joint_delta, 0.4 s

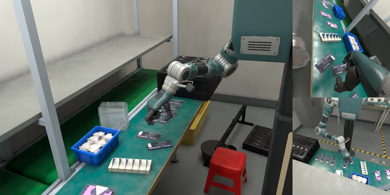R joints 21 25 -62 116 20 -67 17, 366 86 69, 1 -1 -100, 61 79 0, 30, tips 16 16 107, 16 78 108, 6 43 74, -10 40 66, -21 39 59. Torso joints 754. Base. Camera 9 900 598, 41 -81 -42, -90 -42 -6

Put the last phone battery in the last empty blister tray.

R561512454478643549344499t500499500i500500500m500500500r500500499l500500500 B500500500
